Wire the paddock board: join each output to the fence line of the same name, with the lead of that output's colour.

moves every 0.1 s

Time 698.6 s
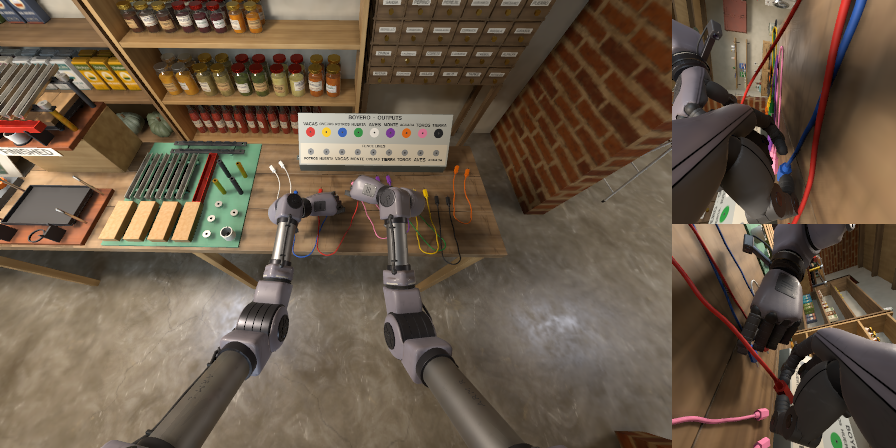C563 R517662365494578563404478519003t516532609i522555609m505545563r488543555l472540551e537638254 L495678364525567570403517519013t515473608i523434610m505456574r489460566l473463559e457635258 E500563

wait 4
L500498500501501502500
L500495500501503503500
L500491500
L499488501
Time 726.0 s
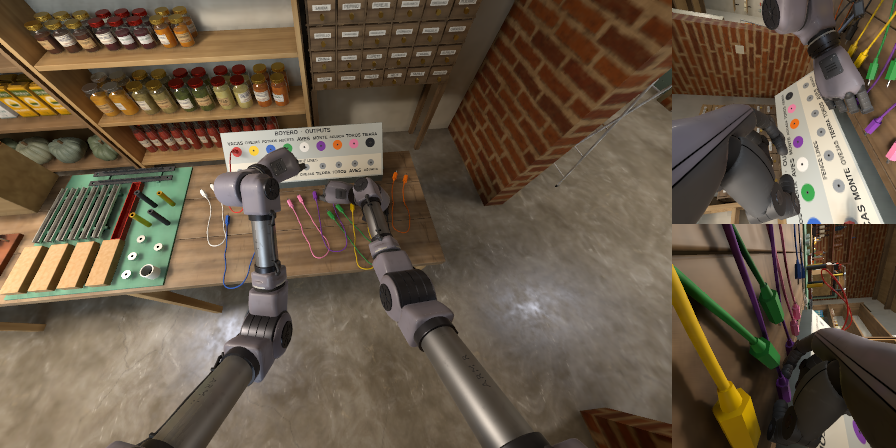C563 R495678377484567572401489488012t515526609i522563609m505543574r489540566l473537559e534620272 L460631366480567572408513462012t515473609i523434610m505456574r489460566l473462559e459637255 E500563

R502502499500502502500t500503500i499495500
R501502499499502502500t500503500i499495500
Rt500504500i500495500
R501502499t500504500i499495501
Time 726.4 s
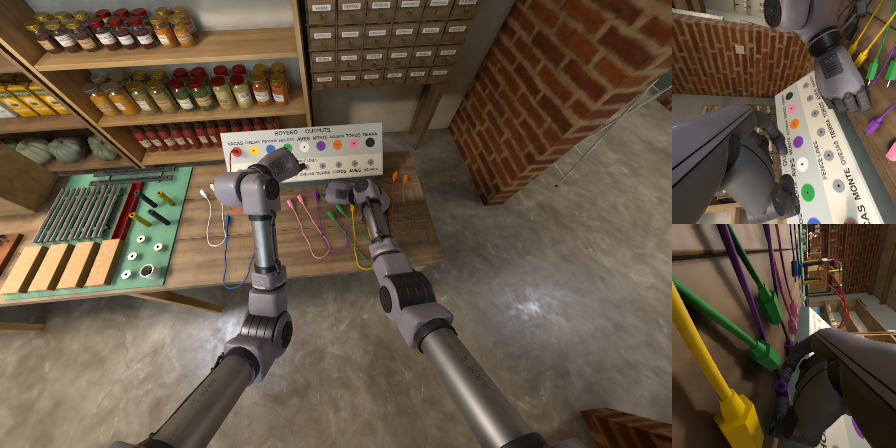C563 R495678377484567572401486490006t515530609i522558609m505543574r489540566l473537559e534621271 L460631366480567572408513462012t515473609i523434610m505456574r489460566l473462559e459637255 E500563

Rt500500499i500499500
R502501498t501507496i499494496m500500498r500500499l500500499
R502494495t502515492i499487491m500500497r500500497l500500498
R503485492t503517492i499486490m500500497l500500497
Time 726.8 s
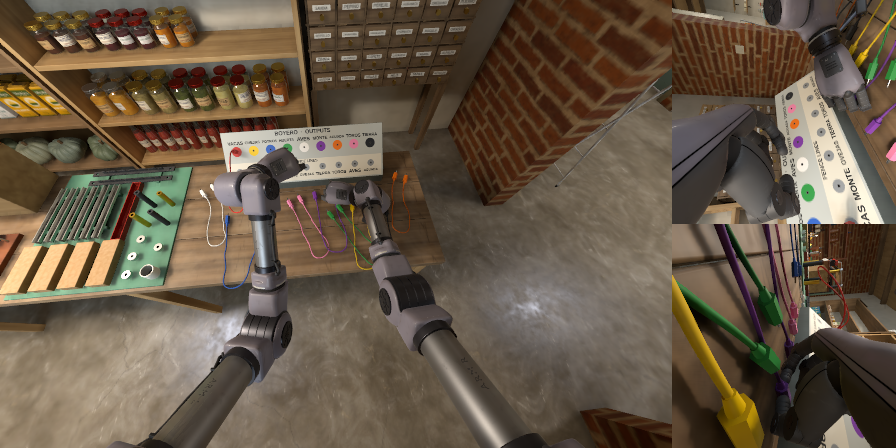C563 R495678376484567572401487490004t515531608i522556608m505543573r489540565l473537558e533623269 L460631366480567572408514462012t515473609i523434610m505456574r489460566l473462559e459637255 E500563

R505475487t502511495i499490494m500500497r500500497
R509471483t503508497i499493497m500500497r500500497l500500498
R511473482t504510495i500491495m500500497l500500498
R510476484t504512494i499490494m500500497r500500497l500500498
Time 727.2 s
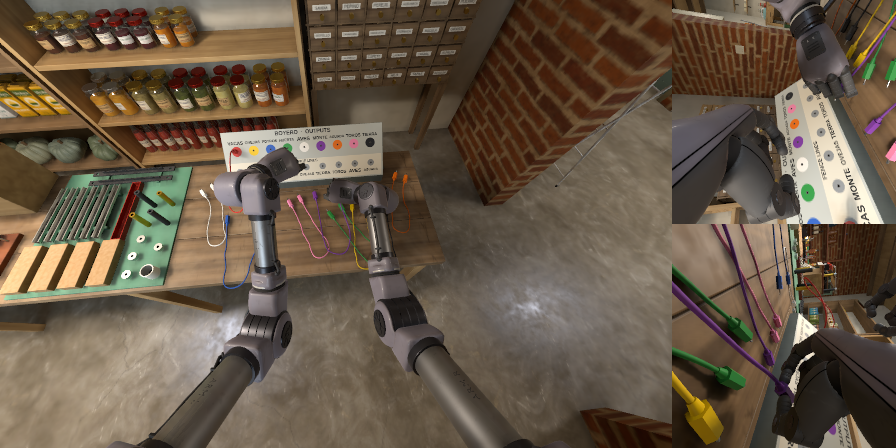C563 R499666370484567572401487490003t514532608i522556608m505543569r489540561l473537555e531632259 L460631366480567572408513462012t515473609i523434610m505456574r489460566l473462559e459637255 E500563

R505486491t504514493i499488492m500500497l500501498
Rt504516492i499486491m500500497r500501497l500501498
R500499500t505518491i499484490m500500497l500501498
Rr500501498l500501498
